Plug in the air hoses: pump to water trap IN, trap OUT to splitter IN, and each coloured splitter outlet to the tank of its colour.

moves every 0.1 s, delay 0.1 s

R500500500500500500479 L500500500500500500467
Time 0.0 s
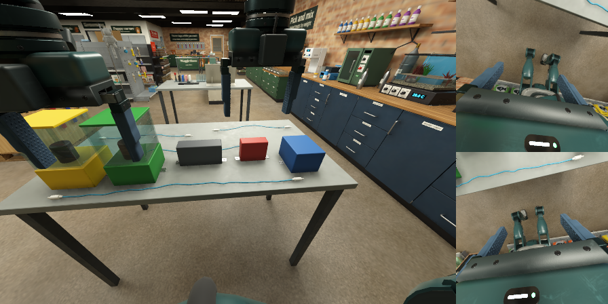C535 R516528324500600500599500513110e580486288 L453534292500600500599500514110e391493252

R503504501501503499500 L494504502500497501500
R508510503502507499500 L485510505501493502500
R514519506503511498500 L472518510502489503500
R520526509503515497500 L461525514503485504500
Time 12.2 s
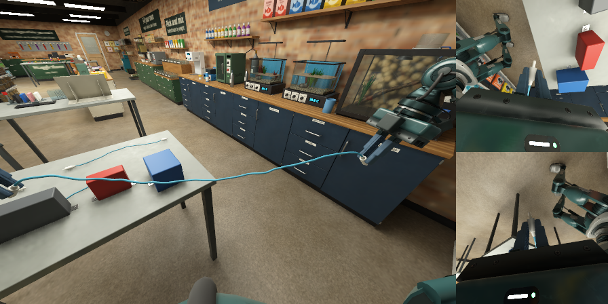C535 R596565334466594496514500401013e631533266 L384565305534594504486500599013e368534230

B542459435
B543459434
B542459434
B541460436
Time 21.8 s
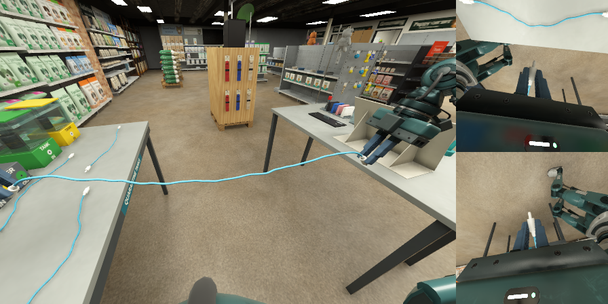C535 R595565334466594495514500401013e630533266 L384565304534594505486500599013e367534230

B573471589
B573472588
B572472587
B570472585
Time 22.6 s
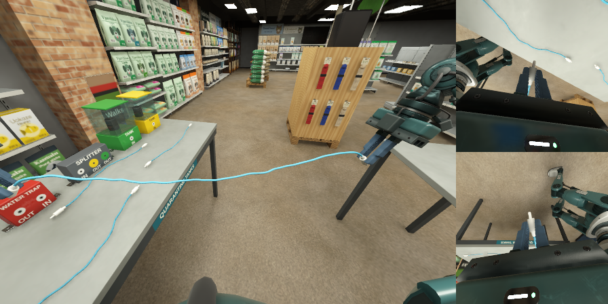C535 R595565334466594495514500401013e630533266 L384565305534594505486500599013e367534230

B561475575
B558476571
B556477568
B553478565
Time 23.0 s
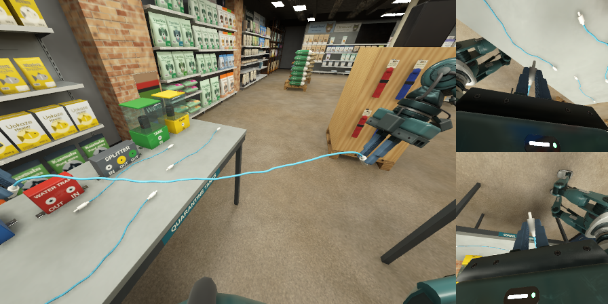C535 R595565334466594495514500401013e630533266 L384565305534594505486500599013e367534230

B550479561
B547480557
B543481553
B539483548
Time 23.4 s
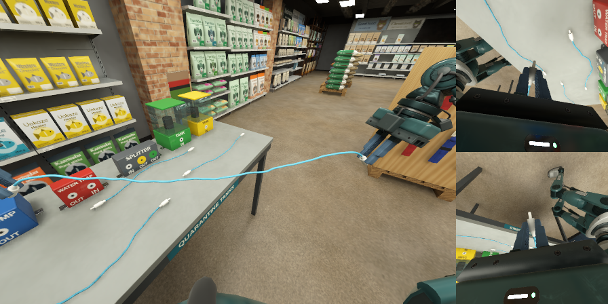C535 R595565334466594495514500401013e630533266 L384565304534594504486500599013e367534230

B535485543
B531486538
B527487534
B523489529
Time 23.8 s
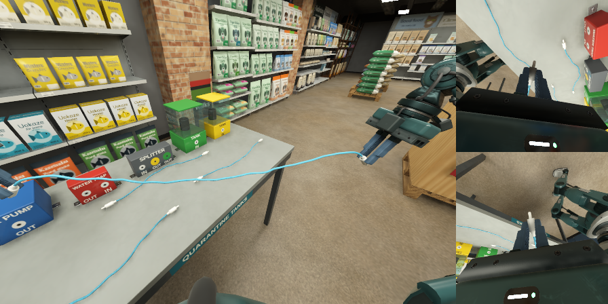C535 R595565334466594495514500401013e631533266 L384565305534594504486500599013e367534230

B519491524
B515493518
B511495513
B506497508
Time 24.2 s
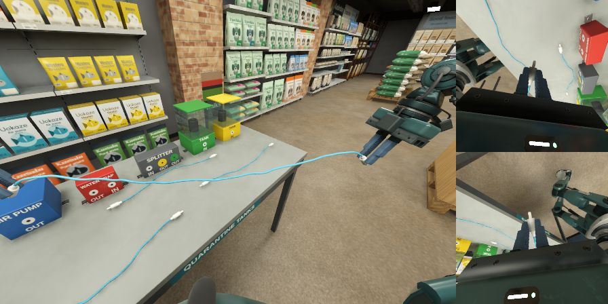C535 R595565334466594495514500401013e630533266 L384565305534594504486500599013e367534230

B502498505
B502496509
B505491520
B509484534
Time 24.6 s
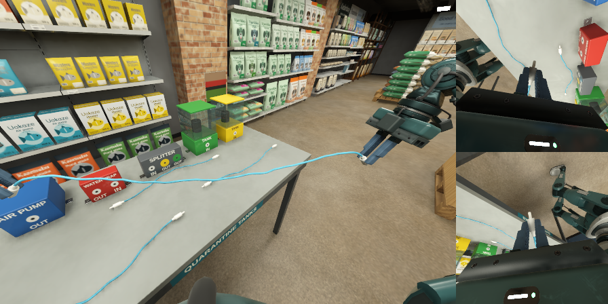C534 R596565334466594496514500401013e631533266 L384565305534594505486500599013e368534231

B512478546
B515473557
B518469565
B520467571
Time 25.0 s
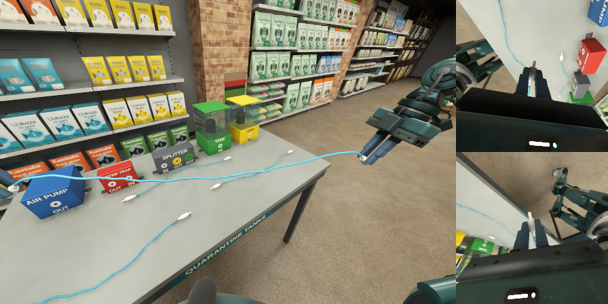C534 R595565334466594496514500401013e631533266 L384565305534594505486500599013e368534230

B521465575
B521465577
B520465576
B519467572
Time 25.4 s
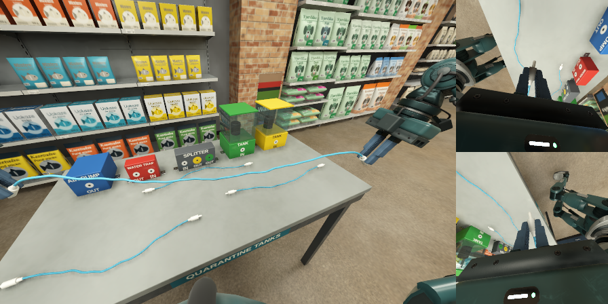C535 R595565334466594495514500401013e630533266 L384565305534594505486500599013e367534230

B518469567
B516473558
B513478549
B509483537
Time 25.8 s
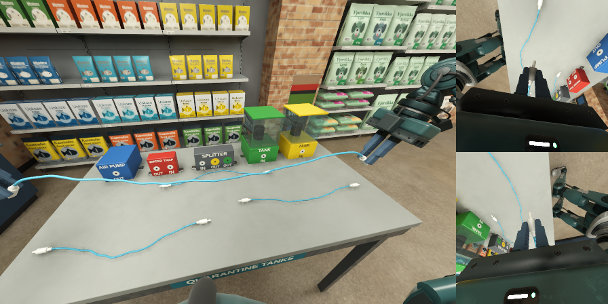C535 R595565334466594495514500401013e630533266 L384565304534594505486500599013e367534230

B506489524
B503495510
hold
hold
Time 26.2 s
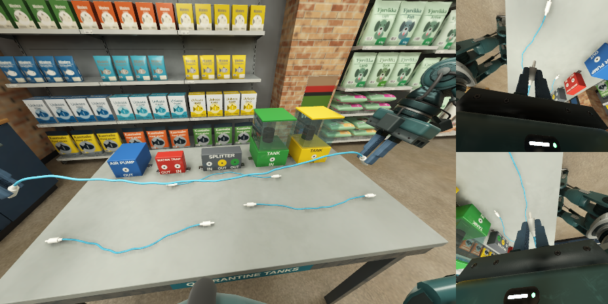C535 R595565334466594495514500401013e630533266 L384565305534594504486500599013e367534230

hold
hold
hold
hold
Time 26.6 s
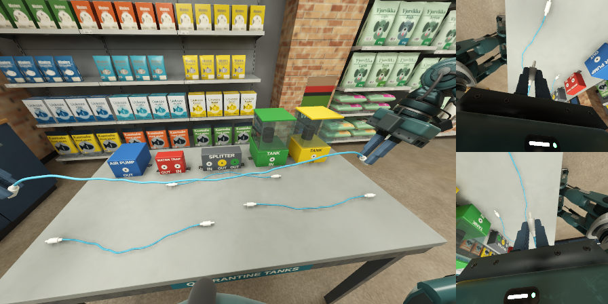C535 R595565334466594495514500401013e630533266 L384565305534594504486500599013e367534230

hold
hold
hold
R502508492 L501509492
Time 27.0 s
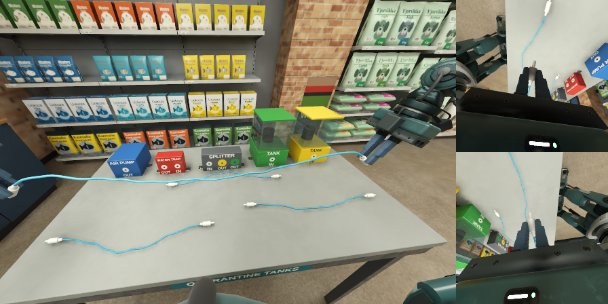C535 R595565334466594495514500401013e631533266 L384565305534594504486500599013e367534230

R504518483 L502519483
R506528473 L503529473
R507534467 L504535468
R508538464500500499500 L505538467500500502500
